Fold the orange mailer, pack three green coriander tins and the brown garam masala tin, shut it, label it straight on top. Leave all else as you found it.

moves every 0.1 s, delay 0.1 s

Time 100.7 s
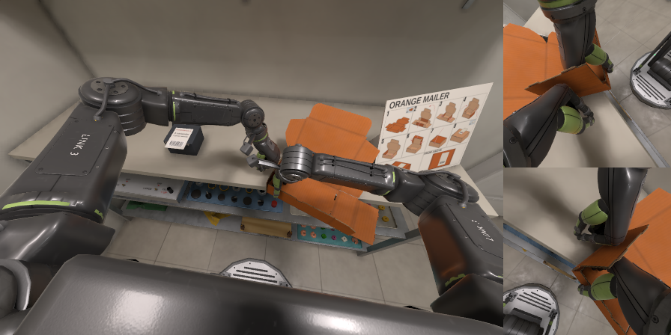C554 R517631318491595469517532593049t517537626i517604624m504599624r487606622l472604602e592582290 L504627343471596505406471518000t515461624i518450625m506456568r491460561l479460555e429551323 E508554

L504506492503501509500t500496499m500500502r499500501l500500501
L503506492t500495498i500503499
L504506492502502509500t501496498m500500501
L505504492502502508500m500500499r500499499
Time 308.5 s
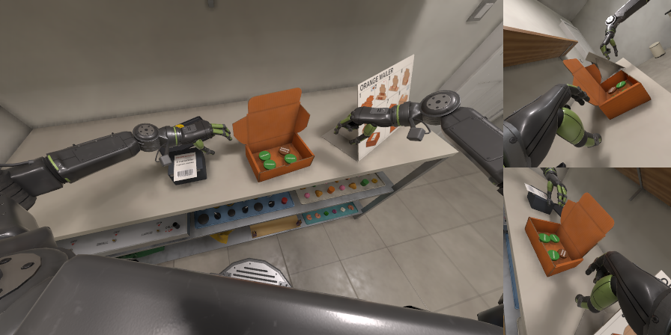C554 R576604358480597516421474555029t515516624i515577625m506543574r490541566l478539559e619567266 L466612358552582524426558465070t515496624i524410625m506410626r490460566l478461560e375572284 E508554

R500499491500503500500 L501499502500503500500 B502489514
R500499490500503500500 L501499502500503500500 B502488514
R500499490500503500500 L501499502500503500500 B502487515
R501499490500503500500 L501499502500503500500 B502486516
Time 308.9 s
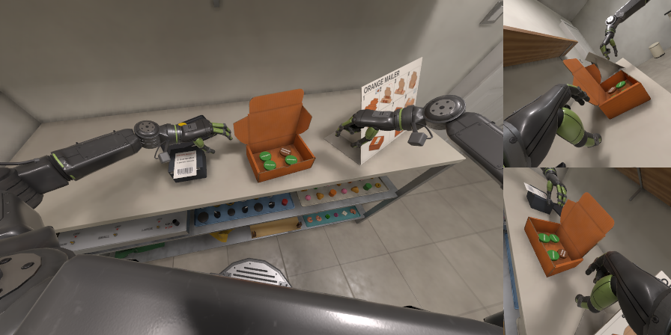C554 R576604354481597516423475559029t515516624i515577625m506543574r490541566l478539559e621566261 L466612359553582522425558468070t515496624i524410625m506410626r490460566l478461560e377573286 E508554

R500499489500503501500 L501499502500503500500 B502486516
R500499489500503500500 L501499503500503500500 B502486516
R500499489500503500500 L501499503500503500500 B503485517
R499499489500504500500 L500498503500504500500 B503484518
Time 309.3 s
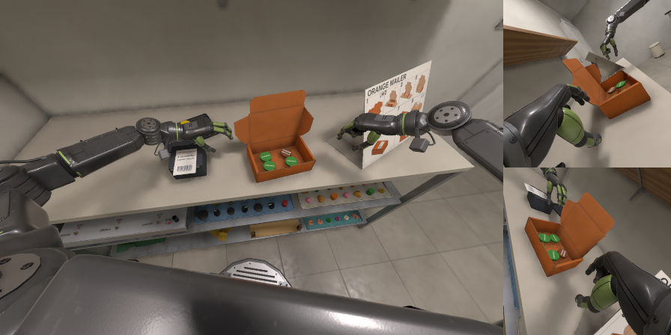C554 R576604350481597517426475562029t515516624i515577625m506543574r490541566l478539559e623565256 L466612361554582519423557472070t515496624i524410625m506410626r490460566l478461560e378574288 E508554

R499499489500504500500 L501498504500504500500 B503484519
R500499489500504500500 L502499503501504500500 B502484519
R499499488500504500500 L501499502501504500500 B502484519
R498499487500503500500 L500499502500504500500 B503483519
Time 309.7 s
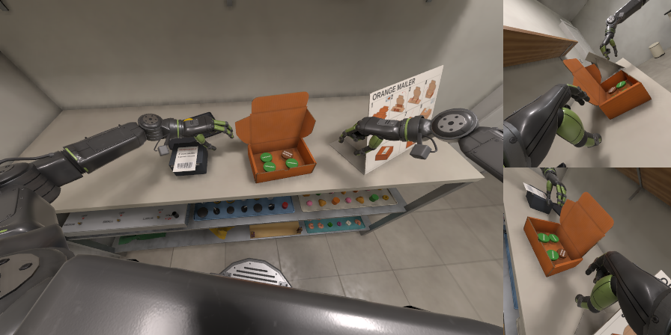C554 R576604346482597518430475567029t515516624i515577625m506543574r490541566l478539559e625564251 L467612362555582516422558477070t515496624i524410625m506410626r490460566l478461560e380575290 E508554

R498499487500503500500 L501499503500503500500 B503483519
R499499489500504500500 L502500504500504500500 B503483519
R499499489500504500500 L502499504500504500500 B503483520
R498498488500504500500 L501498503500504500500 B503483520
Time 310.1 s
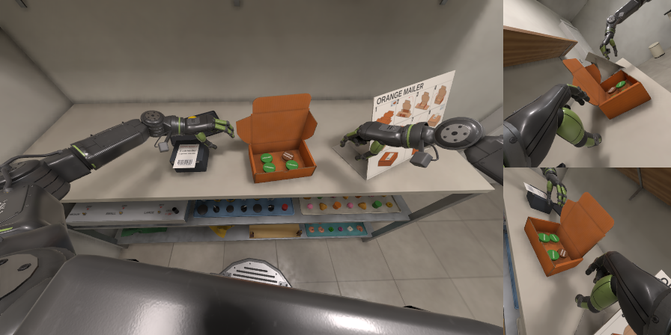C554 R576604341483597519434475571029t515516624i515577625m506543574r490541566l478539559e626563246 L467612364556582513420558481070t515496624i524410625m506410626r490460566l478461560e383576293 E508554

R497499487500504500500 L501499503500504500500 B503483520
R497499487500504500500 L501499503500504500500 B503483520
R497499488500504500500 L501499503500504500500 B502483520
R498499489500504500500 L501499503500504500500 B502483519
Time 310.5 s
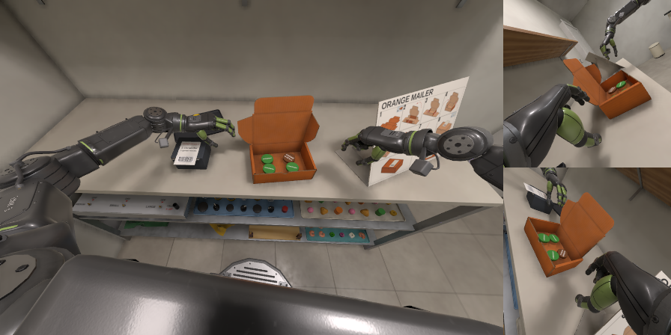C554 R575604336485597520438475575029t515516624i515577625m506543574r490541566l478539559e628561240 L468612366557582509420558486070t515496624i524410625m506410626r490460566l478461560e386577296 E508554

R497499488500504500500 L502498502500504500500 B503483519
R497499488500504500500 L502498503500503500500 B503484519
R496500489500503500500 L501500503500503501500 B503484518
R496499490500503500500 L501500502500504500500 B502485518
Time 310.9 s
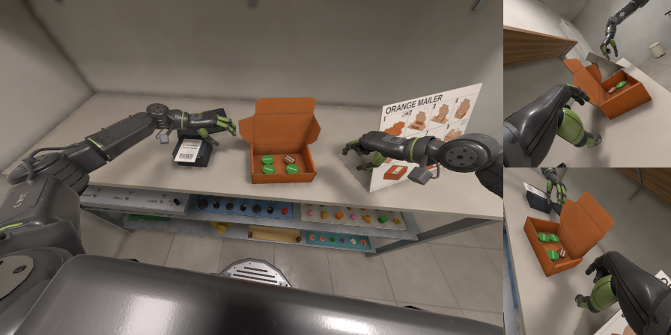C554 R574604331486597521443475578029t515516624i515577625m506543574r490541566l478539559e628559236 L469612367557582506419558490070t515496624i524410625m506410626r490460566l478461560e389577299 E508554

R496498490500503501500 L501499502500504500500 B502485518
R496498489500504500500 L501498502501503500500 B502485517
R496499489501504500500 L501499502501503500500 B503485516
R497499490501503500500 L502499503500503500500 B502486516
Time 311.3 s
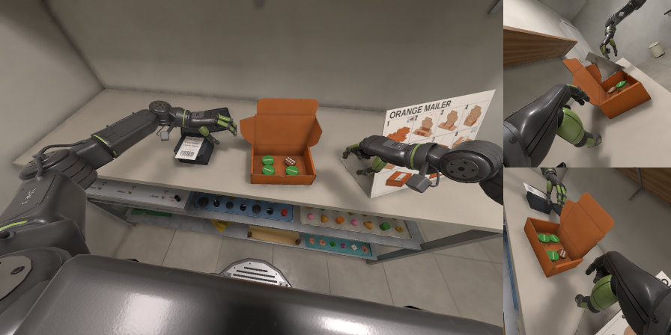C554 R572604327487597522447475581029t515516624i515577625m506543574r490541566l478539559e629558232 L470612368557582503418557495070t515496624i524410625m506410626r490460566l478461560e392578302 E508554

R497500492500502500500 L502499503500503500500 B502487515
R496499492499503500500 L501499501500503500500 B502488515
R496499491500503500500 L501499501500503500500 B502488514
R496499492500503500500 L500499502500503500500 B502489513
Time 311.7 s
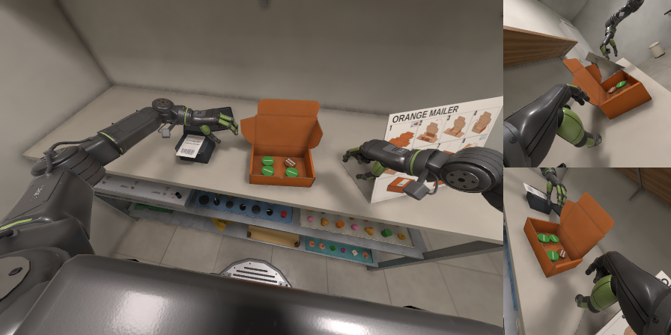C554 R571604324488597522451475583029t515516624i515577625m506543574r490541566l478539559e629557229 L471612370558582500418558499070t515496624i524410625m506410626r490460566l478461560e395578304 E508554

R497499492500502500500 L501499501 B502489512
R497499493500502500500 L501499501500502500500 B502490511
R497499494500502500500 L500499501500502500500 B501491510
R497499494500502500500 L501499500500502500500e505496505 B501492510
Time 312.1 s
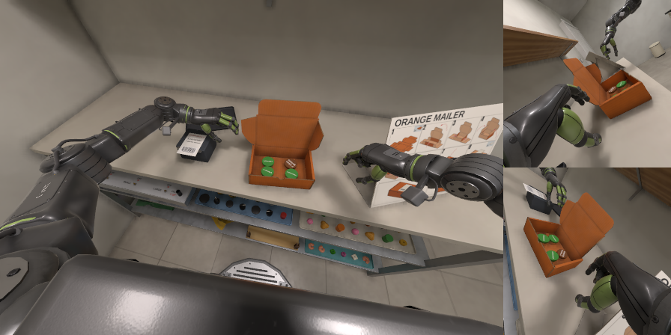C554 R570604321488597523454474585029t515516624i515577625m506543574r490541566l478539559e629556227 L471612371557582498418558502070t515496624i524410625m506410626r490460566l478461560e398578306 E508554

R497498494 L500499500500502500500 B501493509
R497499495500501500500 B501493508
R497499496500501500500 L500499501500501500500 B501494506
R498499496500501500500 L500500501500501500500 B501495505
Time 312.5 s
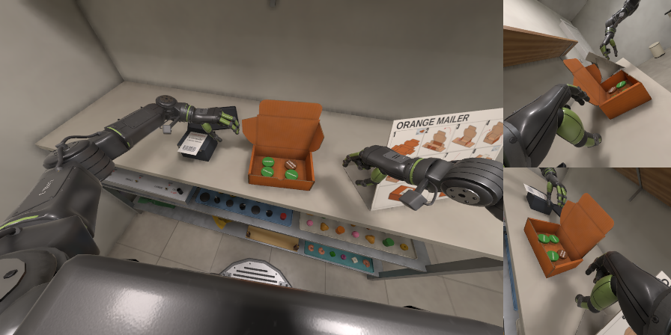C554 R569604319488597523456474586029t515516624i515577625m506543574r490541566l478539559e629555226 L472612371557582497418558503070t515496624i524410625m506410626r490460566l478461560e400577308 E508554

R499499497500501500500 B501496504
R498499498500501500500 L499499499500501500500 B500497504
R498499498 B500498503
hold
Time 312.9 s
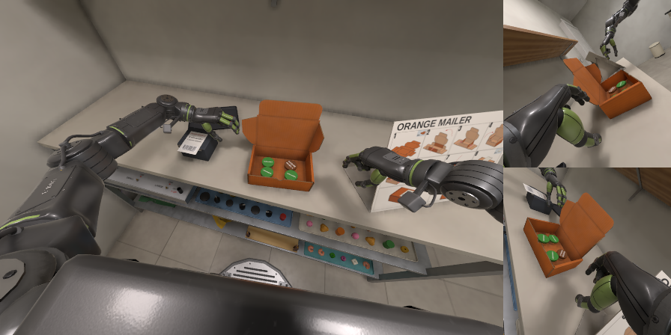C554 R568604318489597523457474587029t515516624i515577625m506543574r490541566l478539559e629555225 L472612371557582496418557505070t515496624i524410625m506410626r490460566l478461560e401577308 E508554

R499499498 L500499499
hold
hold
hold
R488502506500503500500t500509500i500491500 L498499498t500491500i500509500m500509500
